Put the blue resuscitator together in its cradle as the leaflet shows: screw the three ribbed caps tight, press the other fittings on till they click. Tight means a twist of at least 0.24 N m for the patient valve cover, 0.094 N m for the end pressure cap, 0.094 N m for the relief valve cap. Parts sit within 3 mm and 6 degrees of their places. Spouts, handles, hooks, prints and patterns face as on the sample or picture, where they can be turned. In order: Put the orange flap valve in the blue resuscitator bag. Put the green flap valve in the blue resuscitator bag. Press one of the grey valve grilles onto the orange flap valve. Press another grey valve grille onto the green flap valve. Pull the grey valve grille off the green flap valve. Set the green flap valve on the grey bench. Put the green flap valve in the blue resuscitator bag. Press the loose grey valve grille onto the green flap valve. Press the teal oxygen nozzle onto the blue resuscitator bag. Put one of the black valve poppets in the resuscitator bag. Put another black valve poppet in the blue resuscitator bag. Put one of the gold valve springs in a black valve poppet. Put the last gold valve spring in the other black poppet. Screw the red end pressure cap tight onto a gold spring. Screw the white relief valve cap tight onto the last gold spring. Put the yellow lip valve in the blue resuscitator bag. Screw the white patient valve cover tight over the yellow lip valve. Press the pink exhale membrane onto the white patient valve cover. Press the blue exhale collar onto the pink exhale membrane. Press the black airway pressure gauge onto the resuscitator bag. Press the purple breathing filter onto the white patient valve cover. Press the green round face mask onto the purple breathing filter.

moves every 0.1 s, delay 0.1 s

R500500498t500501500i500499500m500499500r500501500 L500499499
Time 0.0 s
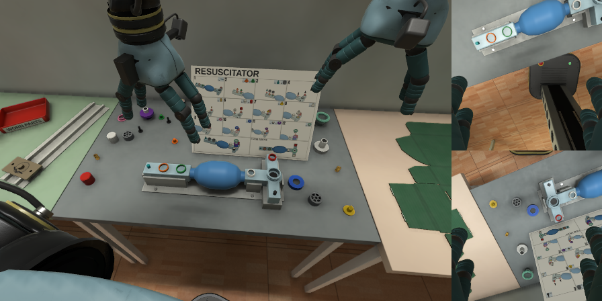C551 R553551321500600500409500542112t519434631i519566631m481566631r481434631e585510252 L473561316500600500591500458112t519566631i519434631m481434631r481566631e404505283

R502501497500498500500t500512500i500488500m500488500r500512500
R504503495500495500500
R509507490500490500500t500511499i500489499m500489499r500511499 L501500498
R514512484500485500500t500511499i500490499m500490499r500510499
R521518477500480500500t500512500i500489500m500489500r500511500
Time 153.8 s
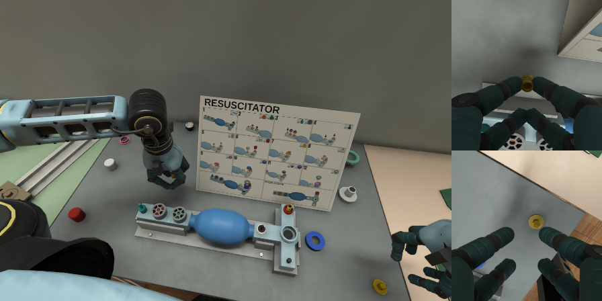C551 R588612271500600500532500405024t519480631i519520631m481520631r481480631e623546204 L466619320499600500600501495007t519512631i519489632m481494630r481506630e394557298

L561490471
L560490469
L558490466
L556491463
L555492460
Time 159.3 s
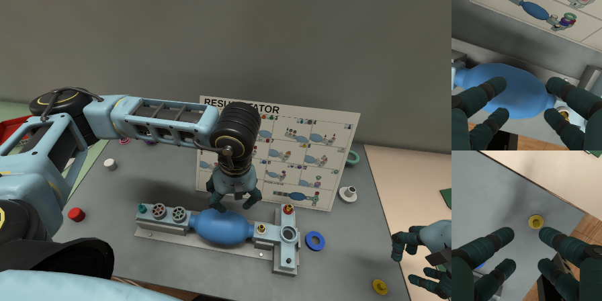C551 R588612271500600500532500405024t519480631i519520631m481520631r481480631e623546203 L500613306501600500598499518039t519528631i519472631m481473631r481527631e425566319

L438505531501481501500
L436505526501482501500
L434506522500482501500
L432506516500482501500
L431507511500481501500
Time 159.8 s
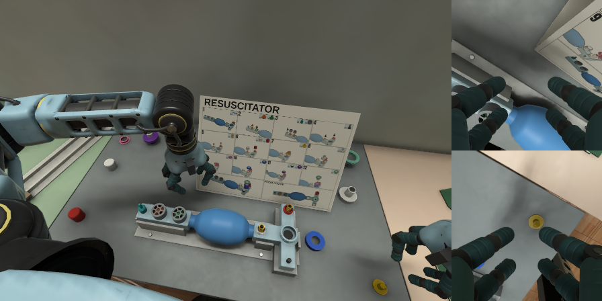C551 R588612271500600500532500405024t519480631i519520631m481520631r481480631e623546204 L474615319500600500590500544040t519528631i519472631m481472631r481528631e399559304

L431507506501481501500
L431508501501481501500
L431509495500481501500e475472442
L431509491500481501500
L433509486500481500500
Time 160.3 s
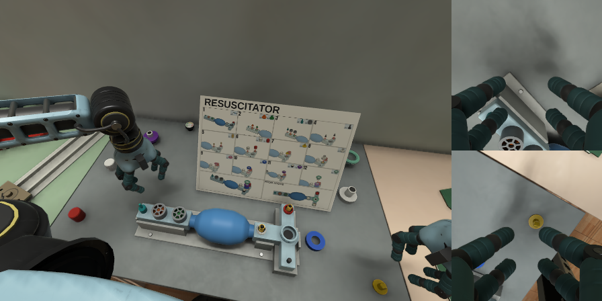C551 R588612271500600500532500405024t519480631i519520631m481520631r481480631e623546204 L445619322500600500574500567041t519528631i519472631m481472631r481528631e383547280

L434510482500482500500
L436511477500482501500
L437512474500482501500e502480449
L442513471500482501500e505483455
L449514471500482501500e506487462
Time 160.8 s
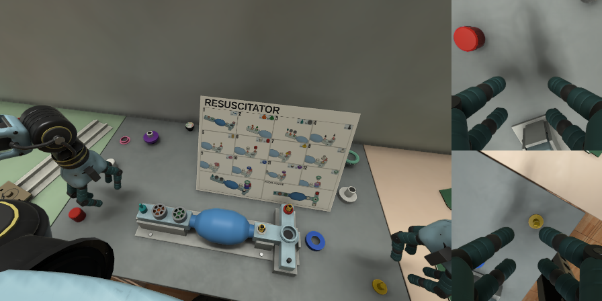C551 R588613271500600500532500405024t519480631i519520631m481520631r481480631e623546204 L417624315500600500553500585041t519528631i519472631m481472631r481528631e380536256

L463514476500486501500e505491475
L476513483500490501500
L489508491
L495504496
L499501499500499500500
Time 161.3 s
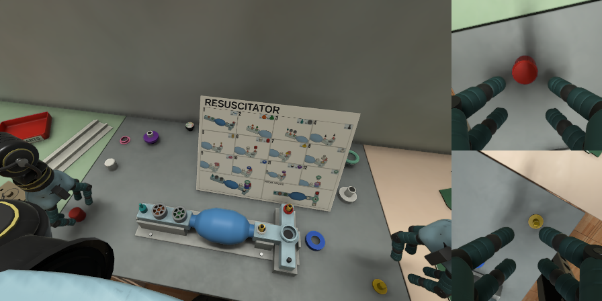C551 R588613271500600500532500405024t519480631i519520631m481520631r481480631e623546204 L402630306500600500536500593041t519528631i519472631m481472631r481528631e382532245

L500500499
hold
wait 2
L501499499
hold
hold
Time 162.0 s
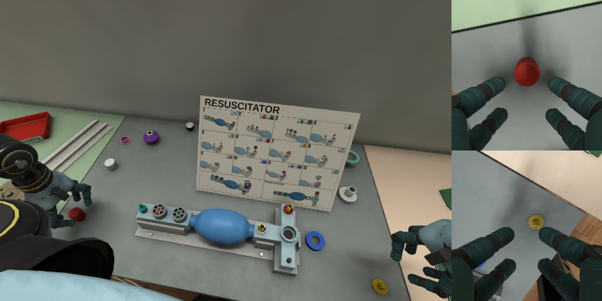C551 R588613271500600500532500405024t519480631i519520631m481520631r481480631e623546204 L402630305500600500535500594041t519528631i519472631m481472631r481528631e382532245

hold
L501502500500494500500
L501506501500488500500
L501514501500483500500
L501521501500484500500
L501521501500489500500
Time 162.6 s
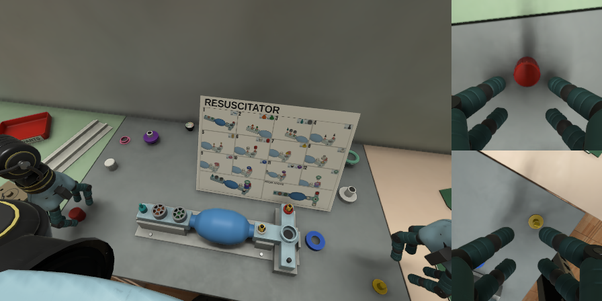C551 R588613271500600500532500405024t519480631i519520631m481520631r481480631e623546204 L402632306500600500525500597041t519528631i519472631m481472631r481528631e381533247

L501517500t500494500i500505500m500506500r500495500
L500510500
L500504499500499500500t500494500i500505500m500506500
Lt500494500i500505500m500506500r500495500
Lt500494500i500505500m500506500
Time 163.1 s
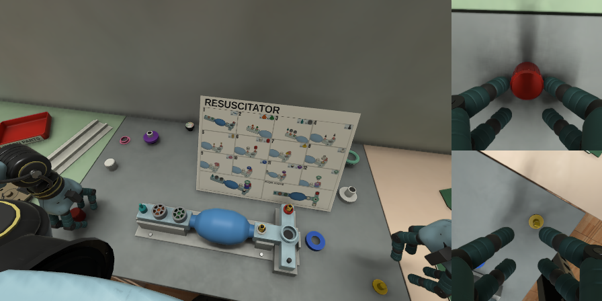C551 R588613271500600500532500405024t519480631i519520631m481520631r481480631e623546204 L402638306500600500515500599030t519522631i519476631m481477631r481524631e380535251

Lt500499500i500501500m500506500r500496500
Lm500506499r500496500
Lt500501499i500500499m500506499r500496500
Lm500506499r500496500
Lm500505500r500496500
